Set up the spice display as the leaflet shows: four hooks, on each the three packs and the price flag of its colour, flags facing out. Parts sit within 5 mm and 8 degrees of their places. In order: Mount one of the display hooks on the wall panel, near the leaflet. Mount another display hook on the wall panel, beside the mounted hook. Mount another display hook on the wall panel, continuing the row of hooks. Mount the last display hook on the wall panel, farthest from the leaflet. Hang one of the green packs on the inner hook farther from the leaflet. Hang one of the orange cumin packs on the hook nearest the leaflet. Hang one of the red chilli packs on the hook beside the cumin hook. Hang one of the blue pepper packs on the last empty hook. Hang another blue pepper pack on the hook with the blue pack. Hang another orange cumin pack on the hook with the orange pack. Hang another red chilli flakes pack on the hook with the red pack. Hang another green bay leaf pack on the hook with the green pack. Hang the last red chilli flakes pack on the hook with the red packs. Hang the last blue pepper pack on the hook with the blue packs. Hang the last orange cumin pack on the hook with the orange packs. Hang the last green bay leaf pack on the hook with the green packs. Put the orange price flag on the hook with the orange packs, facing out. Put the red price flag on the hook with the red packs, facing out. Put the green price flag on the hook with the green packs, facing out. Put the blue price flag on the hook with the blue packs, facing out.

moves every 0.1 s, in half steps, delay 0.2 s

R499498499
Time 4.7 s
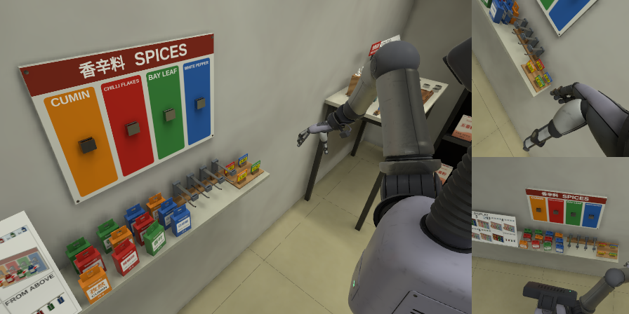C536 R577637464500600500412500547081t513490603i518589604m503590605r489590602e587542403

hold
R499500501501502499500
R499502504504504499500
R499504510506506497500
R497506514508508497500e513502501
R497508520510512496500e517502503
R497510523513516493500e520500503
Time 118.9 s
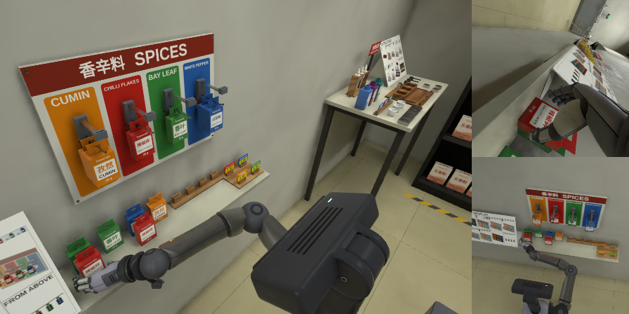C536 R414678361435548559433500426066t512501604i517580606m503579605r490581602e521652391

Rt500506500i500496500m500495500r500496500
R497500503t500505500i500496500m500495500r500496500
Rt501500500i500496500m500501500r500495500
Rt500503500i501500500m500499500r500495500
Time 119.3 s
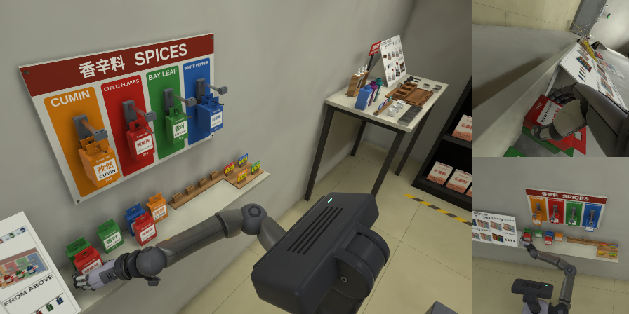C536 R411680363435548559433500426056t512507604i517575606m503575605r490576602e520654391

Rt501508500i500499500m500498500r499500500
Rt501511500i500497500m500497500r499500500
hold
Ri500496500m500497500r501499500
hold
R501496499
R507476499
R518450502e517476509
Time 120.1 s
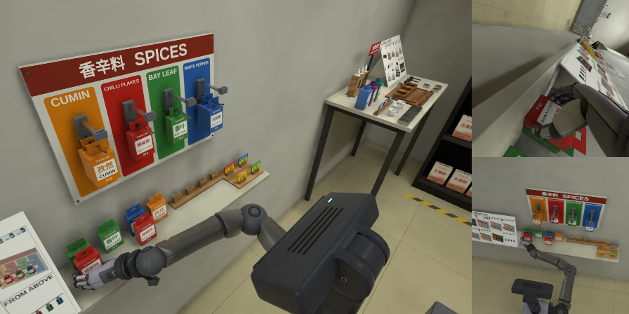C536 R411680363435548559433500426054t512508604i518574605m503574605r490575602e520654391

R536416515e536456518
R553392527e554446526
R569380539e570440531
R579376544t499509499e578440531
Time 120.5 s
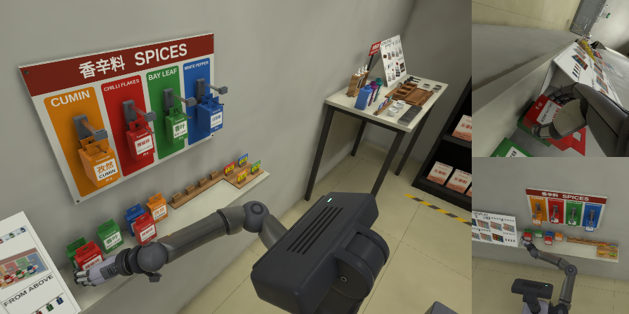C536 R413674364435548559433500426054t513508605i518574605m503574605r490575602e522650392

R589378546500502500500e585446530
R595382546e588452527
R600386546e591460525
R602388548e591466522
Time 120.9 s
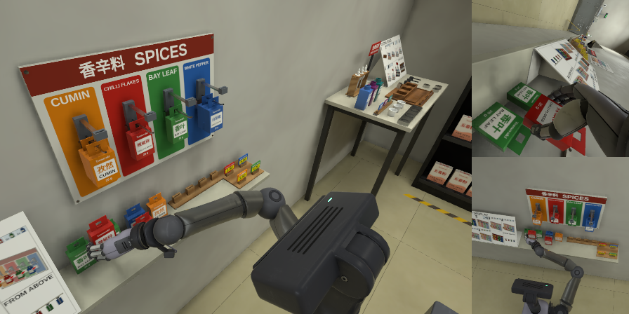C536 R425655371435548559433500426054t513508604i518575605m503575605r490575602e533641397

R602388548e589472516
R600388549e582476511
R594386552e572480507
R590384553500502500500e561480501
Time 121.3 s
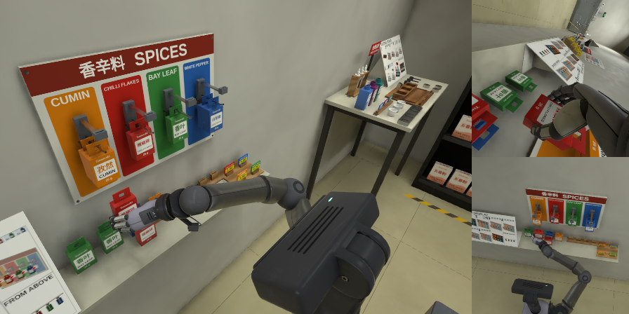C536 R440638379435548559432500426054t513508604i518575605m503575605r490575602e548635400

R581384555e547480497
R572386554e533478491
R545402548e509478489
R518420540
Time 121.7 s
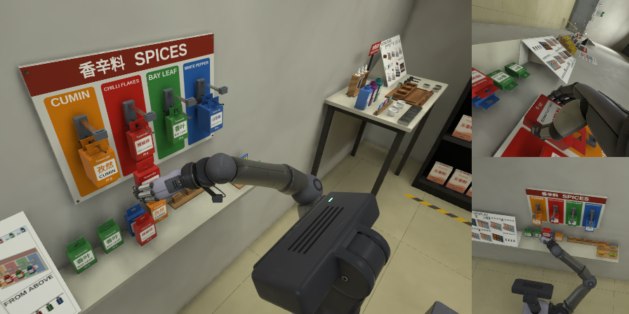C536 R455620387436548560432500427054t513508604i518575605m503575605r490575602e558632401

R502448526
hold
hold
hold
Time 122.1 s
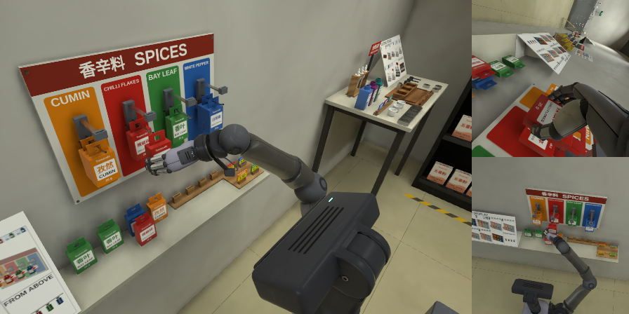C536 R460606394436548560432500427054t513508604i518575605m503575605r490575602e559629399

Rt498508499m501496499
hold
R497498500
R487502507503498500500
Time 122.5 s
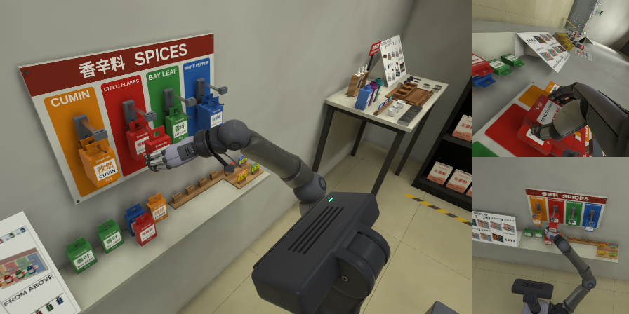C536 R460605395436548560432500427054t512508604i518574605m503574605r490575602e558629399

R474504519504496499500t500509500m500497500
R461508531
R452510539
R455510539
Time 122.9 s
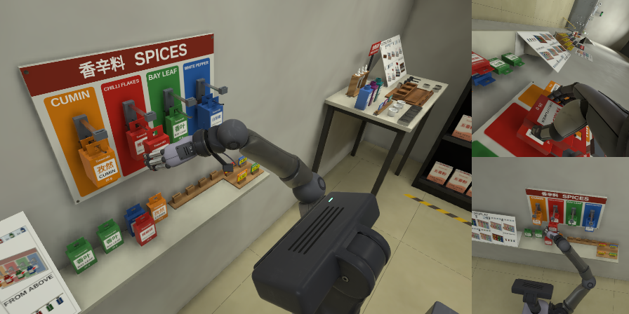C536 R458605396435548560432501426054t511508604i518574605m504574605r490575602e557629399

R461508534
R474504522
R485502511
Rt501509500
